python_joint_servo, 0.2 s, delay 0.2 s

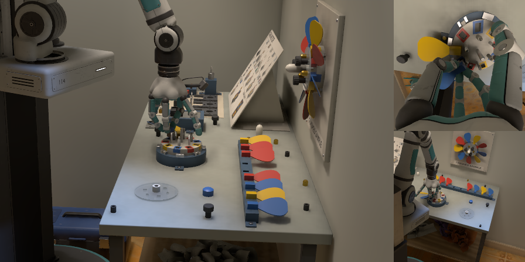R joints -18 19 136 1 25 124, 405 112 83, 1 1 -100, -30 -96 -1, 12, tips 0 -14 147, 89 -29 145, 8 12 146, -8 12 146, -100 -32 140. Torso joints 633. Camera 1183 -1358 614, -40 86 -31, 90 43 3
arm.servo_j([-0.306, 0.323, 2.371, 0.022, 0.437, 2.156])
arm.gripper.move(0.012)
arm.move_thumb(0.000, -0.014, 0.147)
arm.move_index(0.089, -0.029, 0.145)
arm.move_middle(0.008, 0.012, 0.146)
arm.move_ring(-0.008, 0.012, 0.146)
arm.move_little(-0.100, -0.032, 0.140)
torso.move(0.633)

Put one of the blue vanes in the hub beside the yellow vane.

arm.servo_j([-0.301, 0.341, 2.373, 0.036, 0.412, 2.140])
arm.gripper.move(0.000)
arm.move_thumb(0.000, -0.001, 0.139)
arm.move_middle(0.006, 0.002, 0.141)
arm.move_ring(-0.006, 0.000, 0.140)
